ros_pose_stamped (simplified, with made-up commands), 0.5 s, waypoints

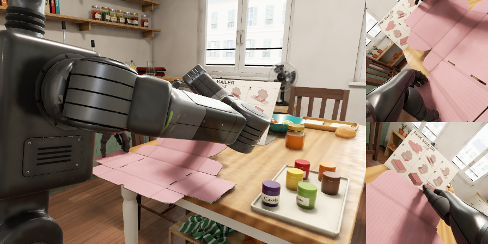R 669 -62 129, 20 -1 -98, 98 -1 20, 0, tips 64 96 80, 23 81 105, 4 84 111, -13 78 106, -31 68 91. L 427 221 17, 1 0 -100, -98 22 -1, 77, tips 15 -1 124, 21 -92 126, 4 -92 125, -12 -93 122, -27 -91 108. Base. Camera -186 -553 353, 78 58 -22, 60 -80 1
right_pose: {position: {x: 0.6687, y: -0.0622, z: 0.1291}, orientation: {x: 0.708, y: 0.699, z: 0.071, w: 0.074}}
right_gripper: {position: 0.0000}
right_thumb: {thumb_x: 0.0644, thumb_y: 0.0956, thumb_z: 0.0795}
right_index: {index_x: 0.0231, index_y: 0.0808, index_z: 0.1051}
right_middle: {middle_x: 0.0045, middle_y: 0.0841, middle_z: 0.1114}
right_ring: {ring_x: -0.0135, ring_y: 0.0784, ring_z: 0.1059}
right_little: {little_x: -0.0313, little_y: 0.0683, little_z: 0.0909}
left_pose: {position: {x: 0.4273, y: 0.2208, z: 0.0169}, orientation: {x: -0.626, y: 0.779, z: -0.004, w: 0.005}}
left_gripper: {position: 0.0766}
left_thumb: {thumb_x: 0.0146, thumb_y: -0.0008, thumb_z: 0.1244}
left_index: {index_x: 0.0209, index_y: -0.0924, index_z: 0.1255}
left_middle: {middle_x: 0.0043, middle_y: -0.0924, middle_z: 0.1253}
left_ring: {ring_x: -0.0125, ring_y: -0.0925, ring_z: 0.1216}
left_little: {little_x: -0.0268, little_y: -0.0912, little_z: 0.1084}
base: {forward: 0.0000, left: 0.0000, turn_left: 0.000}

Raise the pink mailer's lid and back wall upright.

right_pose: {position: {x: 0.6612, y: -0.0620, z: 0.1415}, orientation: {x: 0.708, y: 0.700, z: 0.066, w: 0.071}}
right_thumb: {thumb_x: 0.0648, thumb_y: 0.0960, thumb_z: 0.0790}
right_index: {index_x: 0.0234, index_y: 0.0808, index_z: 0.1046}
right_middle: {middle_x: 0.0044, middle_y: 0.0845, middle_z: 0.1122}
right_ring: {ring_x: -0.0135, ring_y: 0.0783, ring_z: 0.1059}
right_little: {little_x: -0.0313, little_y: 0.0681, little_z: 0.0909}
left_pose: {position: {x: 0.4261, y: 0.2215, z: 0.0091}, orientation: {x: -0.627, y: 0.779, z: -0.001, w: 0.002}}
left_gripper: {position: 0.0730}
left_thumb: {thumb_x: 0.0159, thumb_y: -0.0050, thumb_z: 0.1252}
left_index: {index_x: 0.0210, index_y: -0.0925, index_z: 0.1255}
left_middle: {middle_x: 0.0039, middle_y: -0.0938, middle_z: 0.1266}
left_ring: {ring_x: -0.0124, ring_y: -0.0930, ring_z: 0.1216}
left_little: {little_x: -0.0275, little_y: -0.0942, little_z: 0.1071}
base: {forward: 0.0002, left: -0.0002, turn_left: 0.001}
